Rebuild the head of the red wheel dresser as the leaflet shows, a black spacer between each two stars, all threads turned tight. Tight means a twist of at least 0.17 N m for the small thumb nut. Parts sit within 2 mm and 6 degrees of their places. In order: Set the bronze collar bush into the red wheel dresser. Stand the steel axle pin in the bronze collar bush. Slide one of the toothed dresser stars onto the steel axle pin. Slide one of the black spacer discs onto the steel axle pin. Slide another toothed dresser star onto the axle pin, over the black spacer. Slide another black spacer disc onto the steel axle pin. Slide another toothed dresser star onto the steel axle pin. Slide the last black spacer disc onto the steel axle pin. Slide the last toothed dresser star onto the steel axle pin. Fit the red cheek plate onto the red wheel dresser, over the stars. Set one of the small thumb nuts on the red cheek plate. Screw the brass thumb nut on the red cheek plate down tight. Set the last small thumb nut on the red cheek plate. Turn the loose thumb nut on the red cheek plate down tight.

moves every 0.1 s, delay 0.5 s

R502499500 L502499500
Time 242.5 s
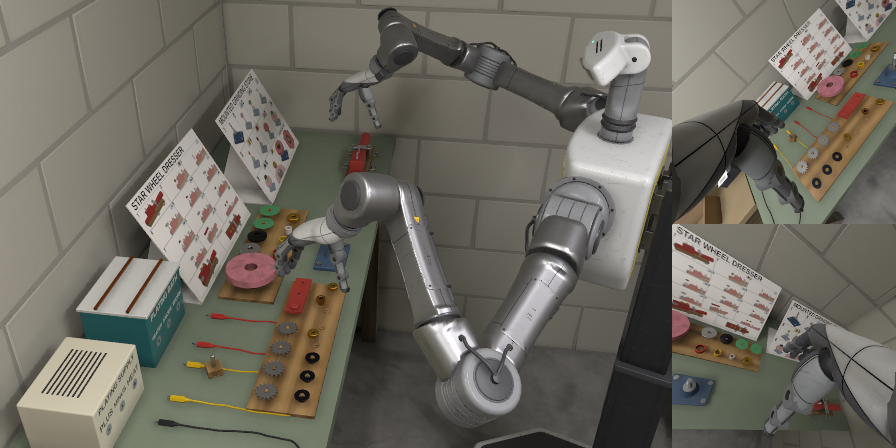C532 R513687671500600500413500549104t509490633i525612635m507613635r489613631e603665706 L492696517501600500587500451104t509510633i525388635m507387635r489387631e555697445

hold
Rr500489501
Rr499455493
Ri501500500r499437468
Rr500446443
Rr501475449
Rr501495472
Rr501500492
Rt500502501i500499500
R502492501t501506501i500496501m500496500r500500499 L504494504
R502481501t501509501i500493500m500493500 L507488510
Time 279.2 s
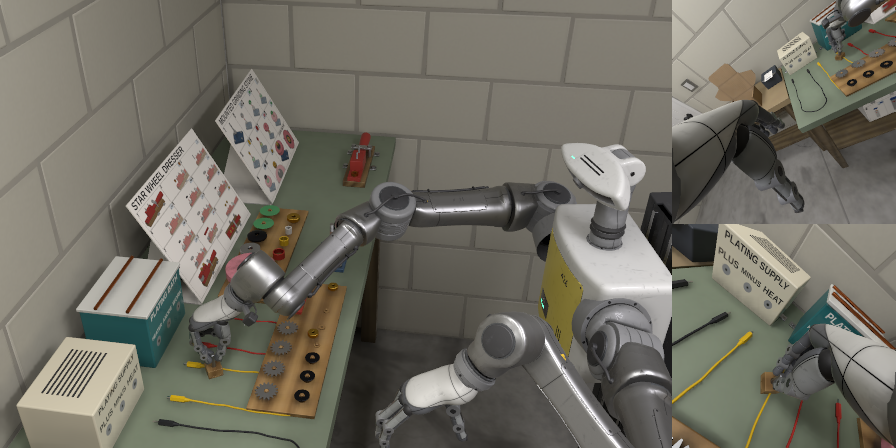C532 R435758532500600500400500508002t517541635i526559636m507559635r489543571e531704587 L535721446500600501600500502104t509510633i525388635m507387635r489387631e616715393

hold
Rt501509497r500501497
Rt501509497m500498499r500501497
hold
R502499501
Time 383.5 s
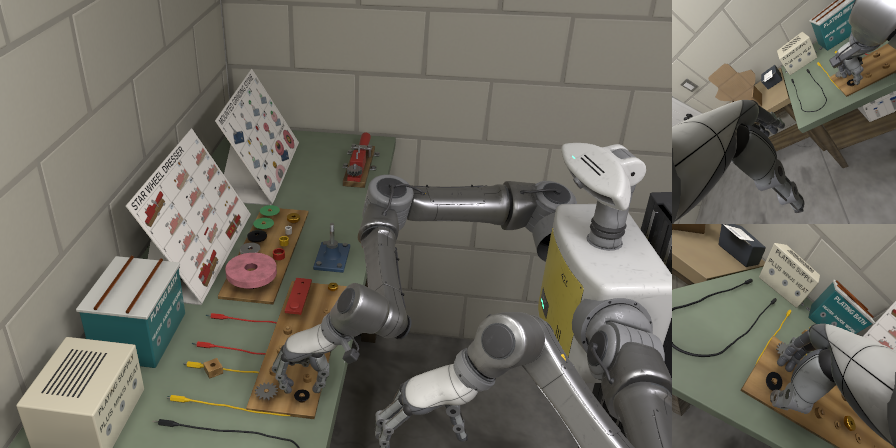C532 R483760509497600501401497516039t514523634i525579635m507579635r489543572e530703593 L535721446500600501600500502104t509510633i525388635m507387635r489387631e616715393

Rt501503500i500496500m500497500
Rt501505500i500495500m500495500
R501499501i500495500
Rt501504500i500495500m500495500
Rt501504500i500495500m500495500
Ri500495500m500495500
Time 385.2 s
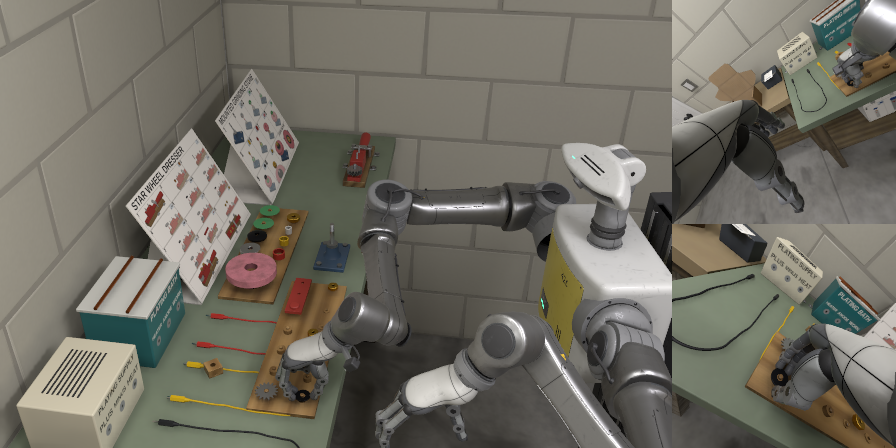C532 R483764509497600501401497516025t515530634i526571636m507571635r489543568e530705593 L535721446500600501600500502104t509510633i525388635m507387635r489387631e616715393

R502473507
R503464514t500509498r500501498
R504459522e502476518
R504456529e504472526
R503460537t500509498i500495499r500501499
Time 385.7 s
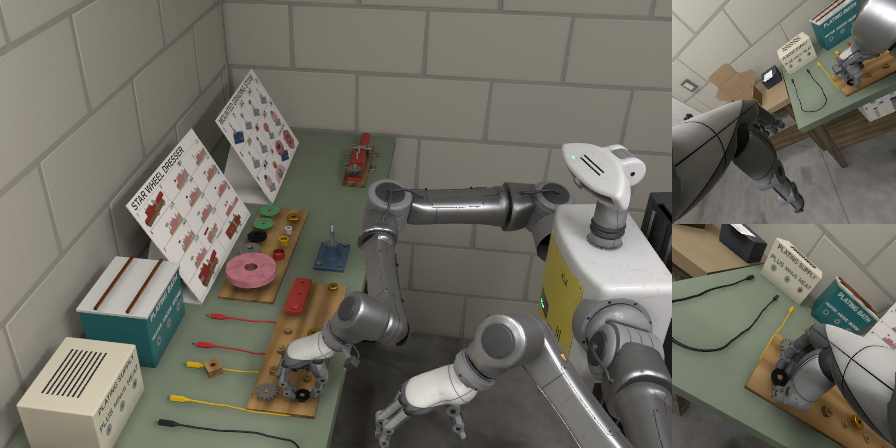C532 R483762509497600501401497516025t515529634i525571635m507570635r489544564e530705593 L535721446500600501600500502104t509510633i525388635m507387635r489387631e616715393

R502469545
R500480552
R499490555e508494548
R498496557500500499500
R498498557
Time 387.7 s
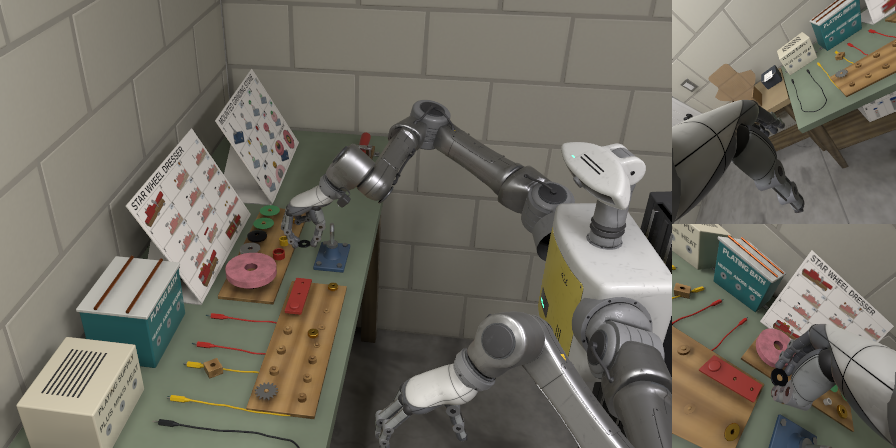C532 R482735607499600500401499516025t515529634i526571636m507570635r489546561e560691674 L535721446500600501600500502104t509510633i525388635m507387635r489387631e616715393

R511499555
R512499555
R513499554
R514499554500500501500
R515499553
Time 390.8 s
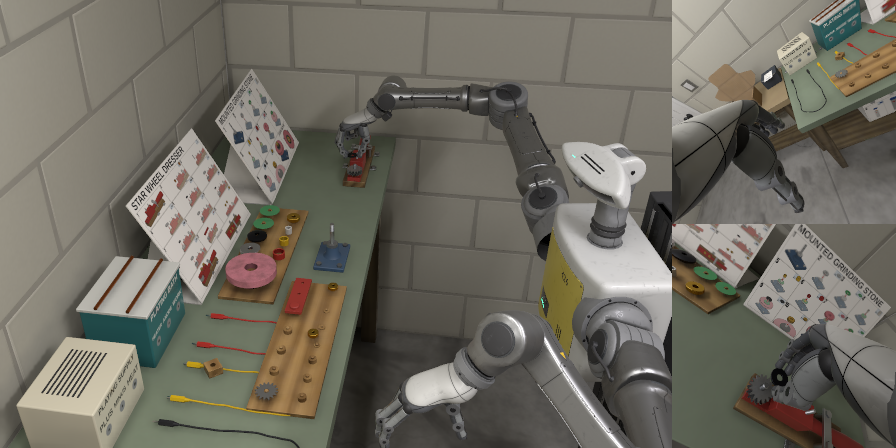C532 R513745741497600500401497516025t515529634i526571636m507570635r489546561e617689698 L535720446500600500600500502104t509510633i525388635m507387635r489387631e616715393

R501503500
R501501499
R501499499
hold
hold
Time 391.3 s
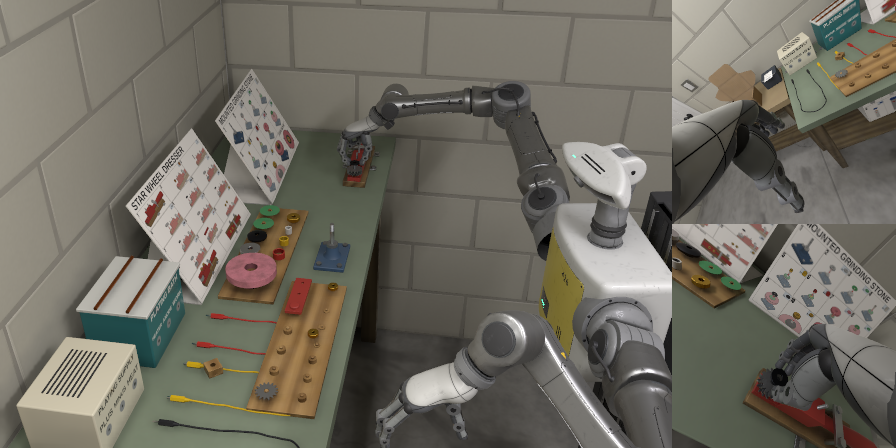C532 R515751739497600500401498516025t515529634i526571636m507570635r489546561e619689699 L535720446500600500600500502104t509510633i525388635m507387635r489387631e616715393

hold
hold
R501498497
hold
hold
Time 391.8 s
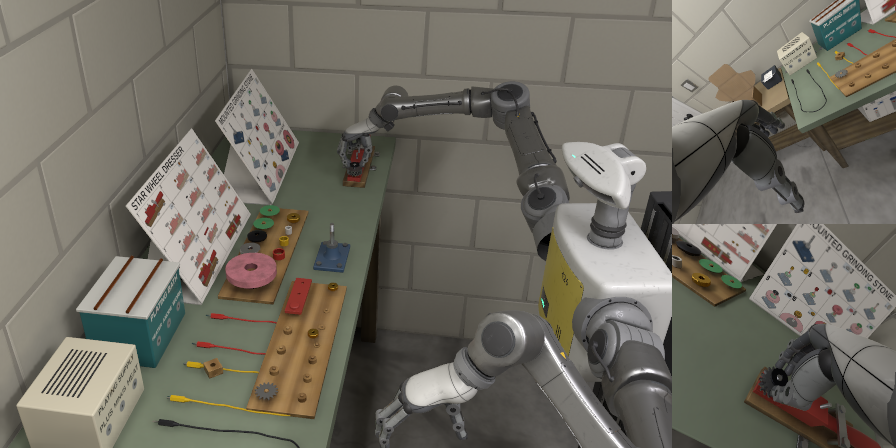C532 R515752739498600500401498516025t515529634i526571636m507570635r489546561e619689699 L535720446500600500600500502104t509510633i525388635m507387635r489387631e616715393

hold
R501501500
R501502500
hold
hold
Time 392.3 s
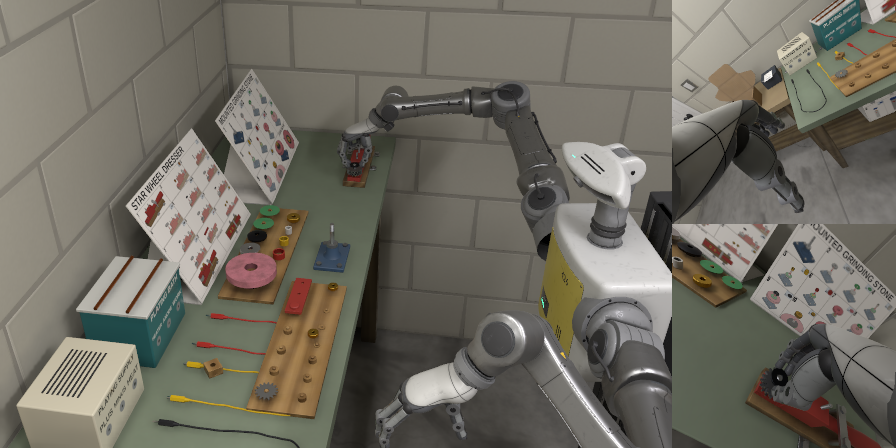C532 R515752738497600500401498516025t515529634i526571636m507570635r489546561e619689699 L535720446500600500600500502104t509510633i525388635m507387635r489387631e616715393

hold
hold
R502499500
Rt501506499i499496499
Rt500502500i500499500m500499500
Rt500499500i500501500m500501500
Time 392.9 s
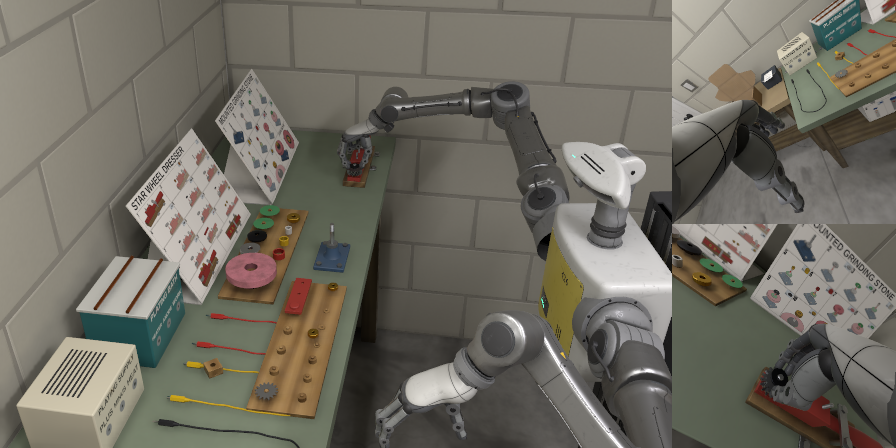C532 R515753738498600500401498516025t515529634i526571636m507570635r489546561e619689699 L535720446500600500600500502104t509510633i525388635m507387635r489387631e616715393

hold
Ri500501500m500501500
Rt500499500i500501500m500501500
Rt500497500i500503500m500503500
Rt499495500i500505500m500506500r500499503
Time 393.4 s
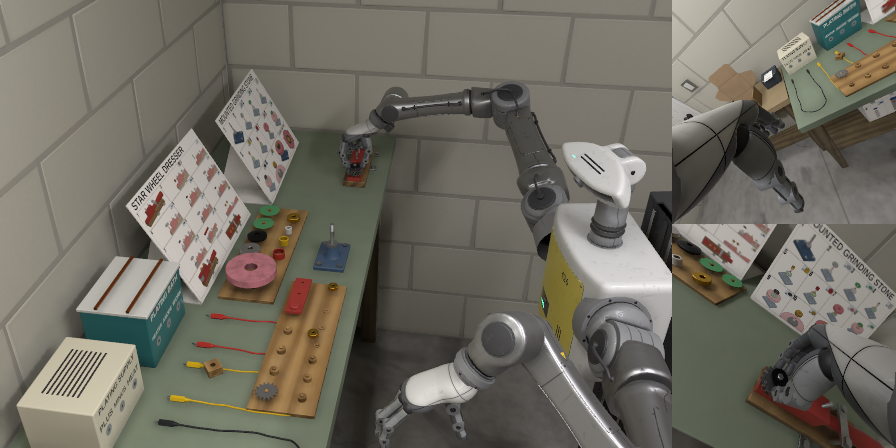C532 R515753739498600500401498516026t515528634i526571636m507570636r489546561e619689699 L535720446500600500600500502104t509510633i525388635m507387635r489387631e616715393

Rt499496500r500499506
Rt500498500i499503500r500499506
Rr500499506
Rr500499505
hold
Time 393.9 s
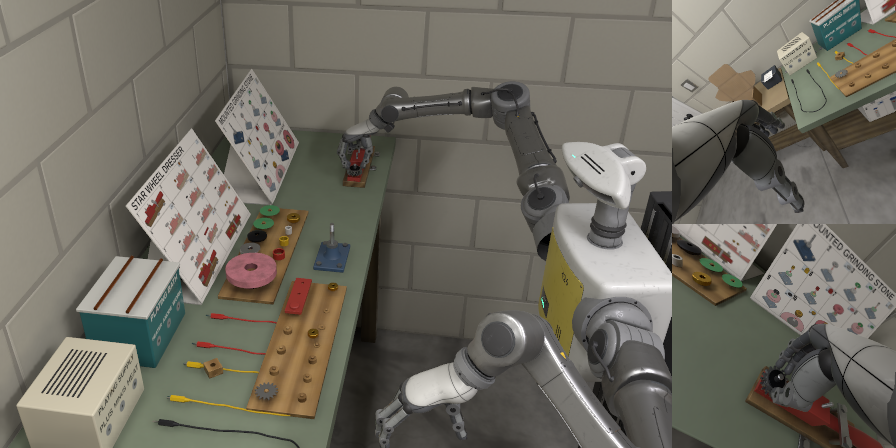C532 R515753739498600500401498516031t515526634i526574636m507573636r489546561e619689699 L535720446500600500600500502104t509510633i525388635m507387635r489387631e616715393

hold
R501487499
R501475498t500499500i500501500m500502500
R499465491t499496500i500505500m500505500
R496461482t499492500i500508500m500508500
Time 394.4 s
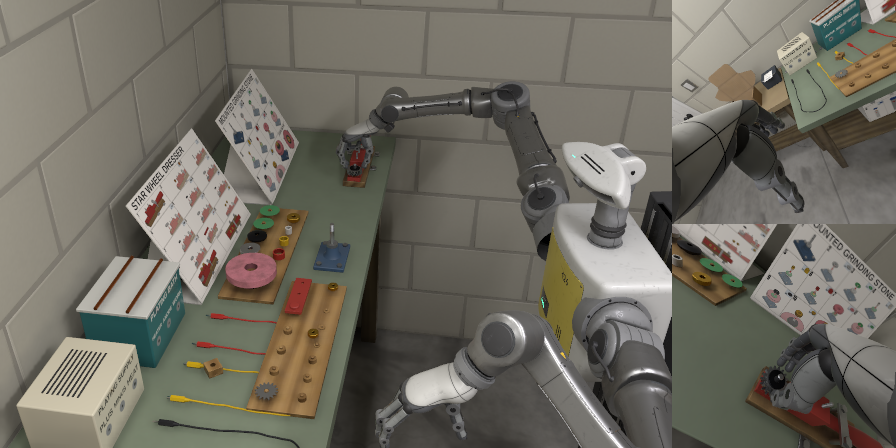C532 R515753739498600500401498516039t514523634i525578636m507578636r489544570e619689699 L535720446500600500600500502104t509510633i525388635m507387635r489387631e616715393

R490469468m500507500
R483481456
R479491450
R479497448500500499500
R479499449
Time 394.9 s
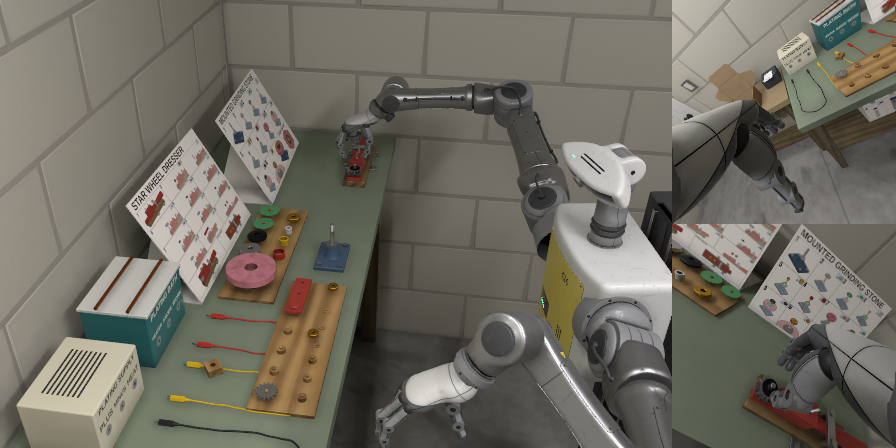C532 R514742736497600500401497516044t514521634i525581636m507581636r489544571e621688698 L535720446500600500600500502104t509510633i525388635m507387635r489387631e616715393

R479499448
R479499449
R479499449
R479499449
R479499449e469505496
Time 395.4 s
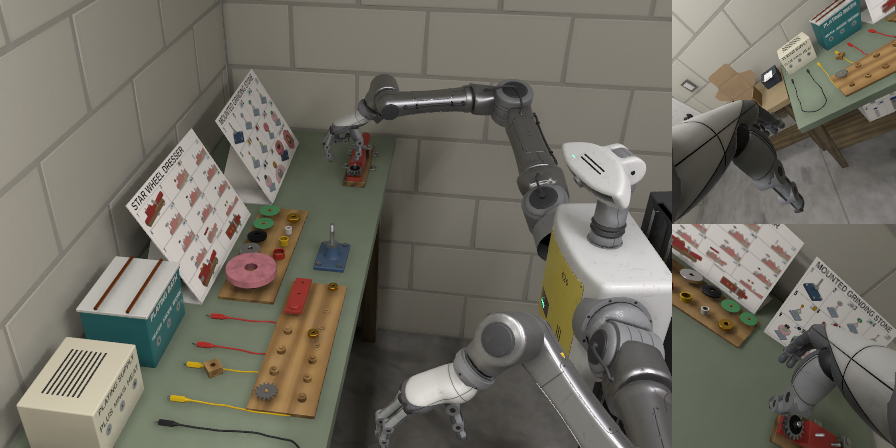C532 R505735712498600500401498516055t513515634i525586636m507587636r489544571e619687698 L535720446500600500600500502104t509510633i525388635m507387635r489387631e616715393

R480499449
R480499448500500500500
R481500448
R482499447
R483499448
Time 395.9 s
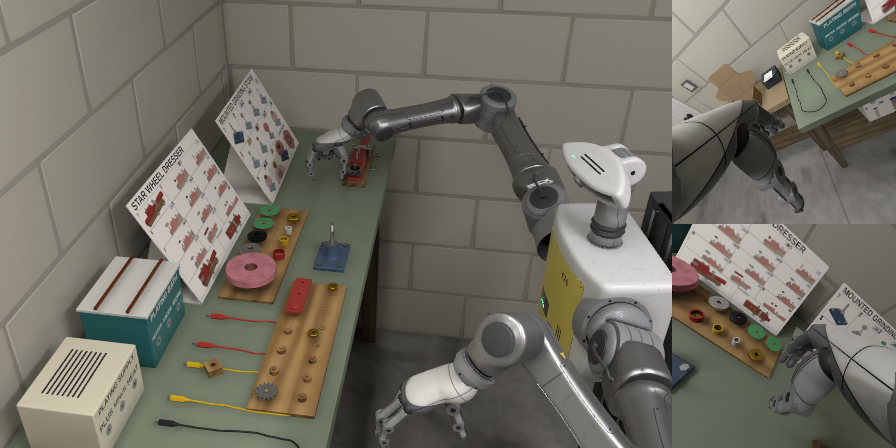C532 R493735685499600500401499516055t513515634i525586636m507587636r489544571e608691698 L535720446500600500600500502104t509510633i525388635m507387635r489387631e616715393

R484499448500499499500
R485499448
R486499447e461504479
R487499446e462501476
R488499446
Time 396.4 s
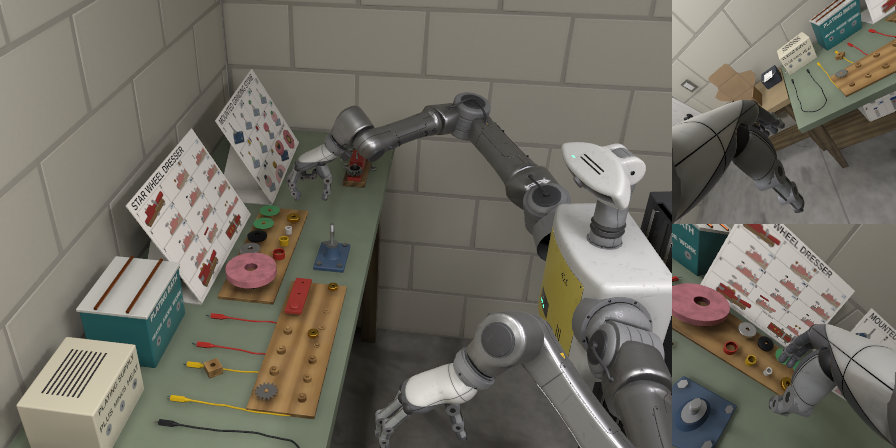C532 R483735657499600500401499516055t513515634i525586636m507587636r489544571e590694694 L535721446500600500600500502104t509510633i525388635m507387635r489387631e616715393

R489499446
R490499447
R491500446
R492500446e467500465
R493500446e469499463
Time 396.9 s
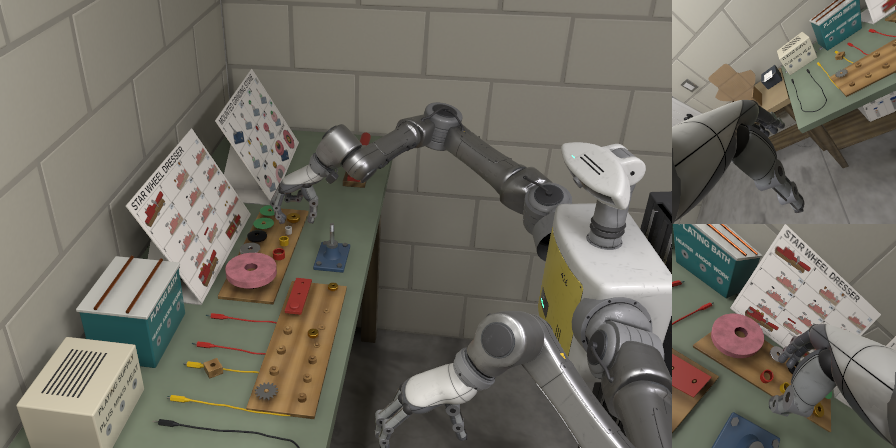C532 R475735628500600500401500516055t513515634i525586636m507587636r489544571e570697683 L535721446500600500600500502104t509510633i525388635m507387635r489387631e616715393

R494498446e471499461
R495499445e473499459
R496499446
R497499446
R497500447
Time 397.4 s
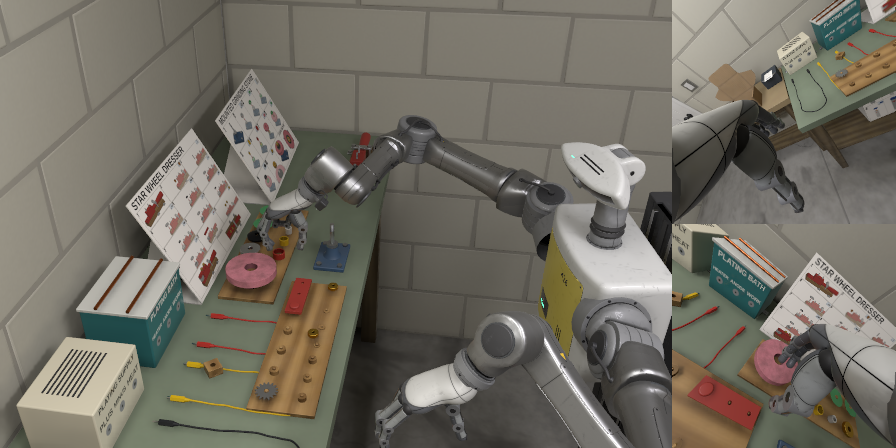C532 R469735599500600501401500516055t513515634i525586636m507587636r489544571e552698667 L535721446500600500600500502104t509510633i525388635m507387635r489387631e616715393

R497499446
R498499446e485498451
R498499446e488497450
R498499446e490499448
R498499447e493500447
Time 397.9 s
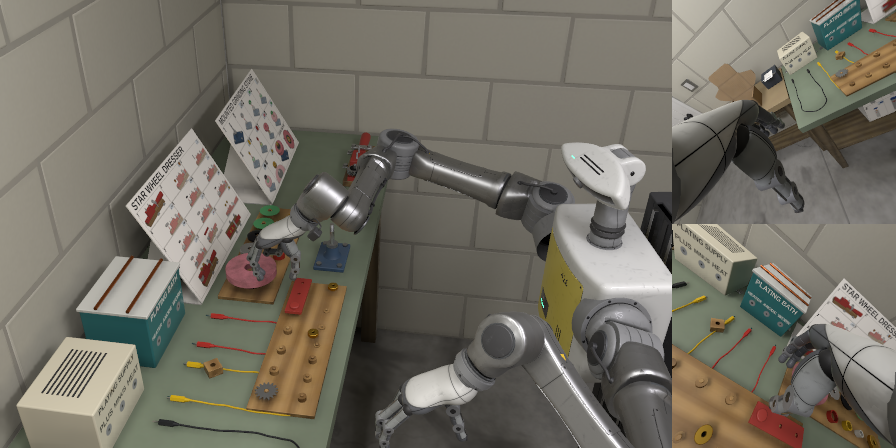C532 R467735568500600500401500516055t513515634i525586636m507587636r489544571e538697645 L535721446500600500600500502104t509510633i525388635m507387635r489387631e616715393

R498500447e496501445
R498504449e499504446
R499510452e501507448
R499523463
R499532476499500501500
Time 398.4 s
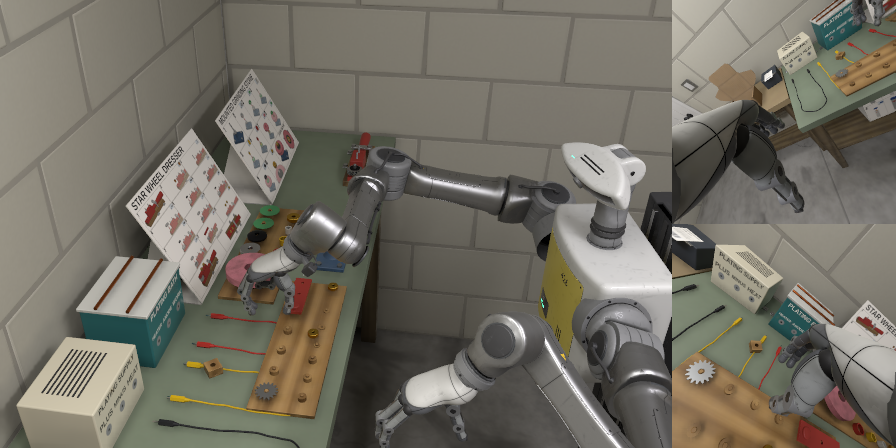C532 R465735539501600501401500516055t513515634i525586636m507587636r489544571e531696618 L535721446500600500600500502104t509510633i525388635m507387635r489387631e616715393

R500532489
R501524497
R501512501
R501504502
hold
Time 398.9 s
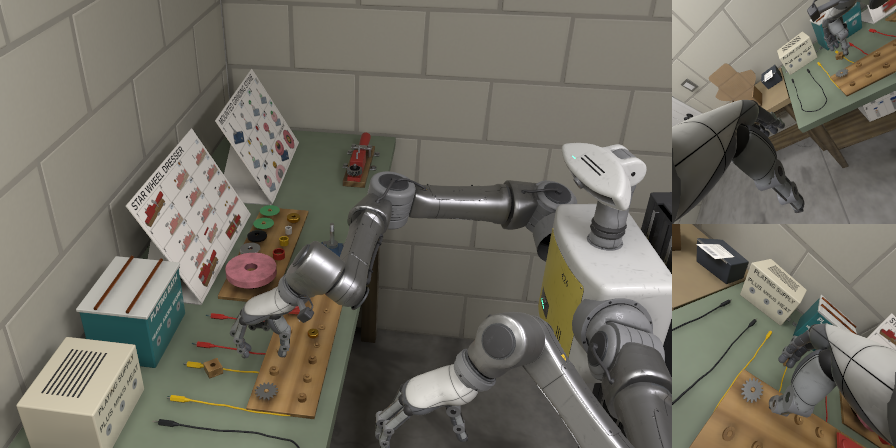C532 R464743514501600501401500516055t513515634i525586636m507587636r489544571e531699591 L535721446500600500600500502104t509510633i525388635m507387635r489387631e616715394

R502499501
R502500501
R502507501500500501500
R503516502500500502500
R503521502500500502500e499512501
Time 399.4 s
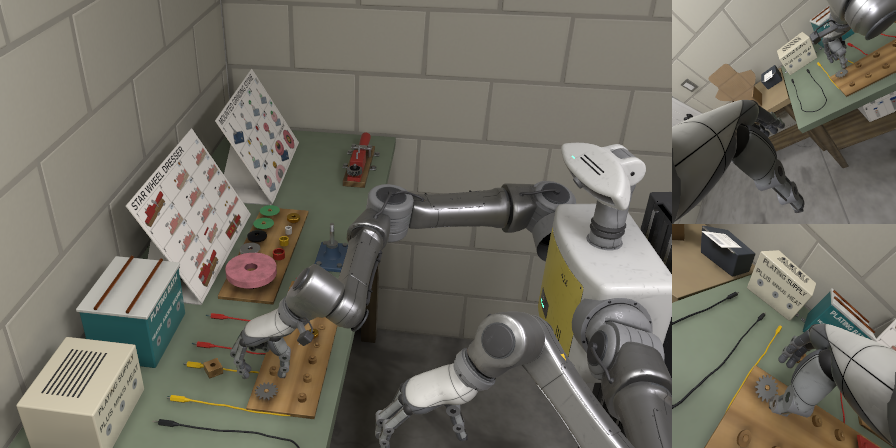C532 R464752512500600500401500516055t513515634i525586636m507587636r489544571e530706589 L535721446500600501600500502104t509510633i525388635m507387635r489387631e616715393

R503523502500500502500e499512499
R502518501e500509499
R502513501e500509497
R501506501
R501501501
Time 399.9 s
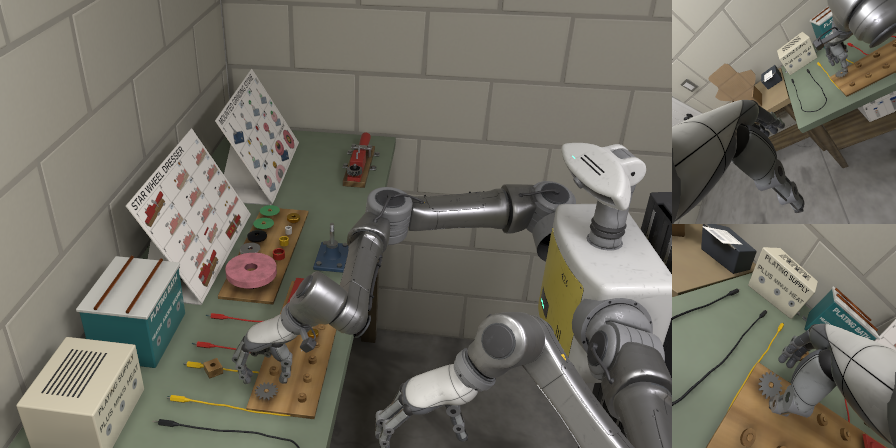C532 R465756512498600500401498516055t513515634i525586636m507587636r489544571e530708590 L535721446500600501600500502104t509510633i525388635m507387635r489387631e616715393

hold
hold
hold
hold
R501499502
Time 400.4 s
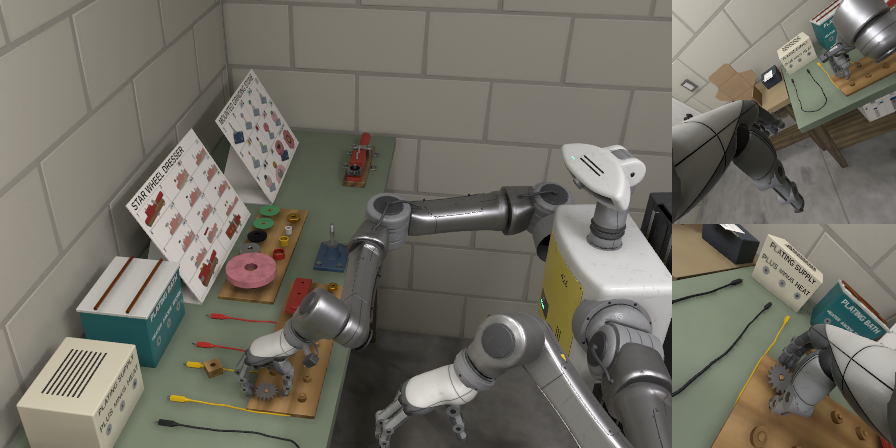C532 R465764512497600501401497516055t513515634i525586636m507587636r489544571e530712590 L535721446500600501600500502104t509510633i525388635m507387635r489387631e616715394

R502499503
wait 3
R501498500
Rt500503500i500498500m500498500
Rt501506500i500495500m500494500
R501499501i500495500
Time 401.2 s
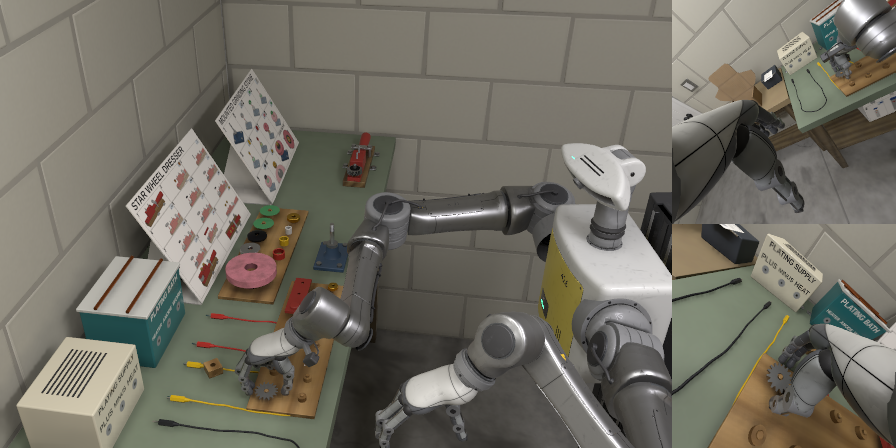C532 R465764513497600500401497516055t513515634i525586636m507587636r489544571e530712591 L535721446500600501600500502104t509510633i525388635m507387635r489387631e616715394

Rt501505500i500494500m500494500
Rt501504500i500494500m500494500
Rt500499500i500497500m500494500
R501499501t500502499m500499499
Rt501507499i500497499m500498499r500500499
Rt501513498i500496499m500497498r500500497
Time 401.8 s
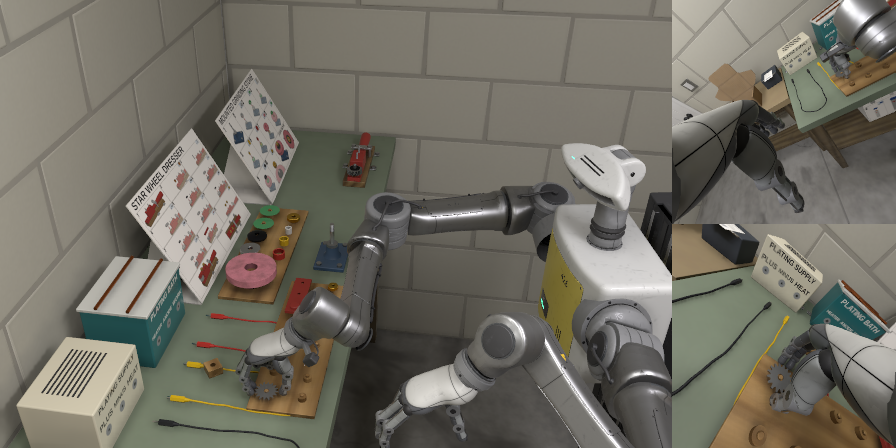C532 R465764512497600500401497516046t514520634i525582636m507582636r489544571e530712591 L535721446500600501600500502104t509510633i525388635m507387635r489387631e616715394

Rt501513498i499495499m500495499
Rt501512498i499494499m500494498r500500497
Rt501512499i499493499r500500497
Rt501511499r500500497
Rt501512498r500500497
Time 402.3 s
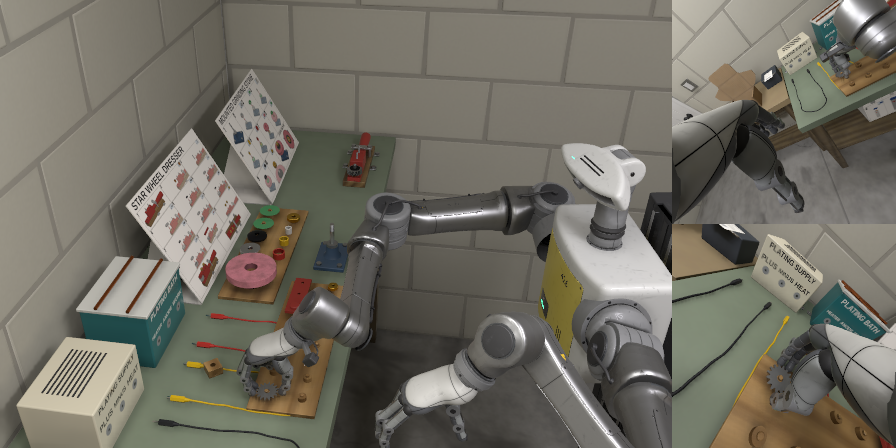C532 R465764512497600500401497516042t514520634i526579636m507578635r489544571e530712591 L535721446500600501600500502104t509510633i525388635m507387635r489387631e616715394

Rt501512498r500501497
R501497501t501512498r500501497
R501489502t501512498r500501497
R502479504t501512498
R504468511t501512498r500501498
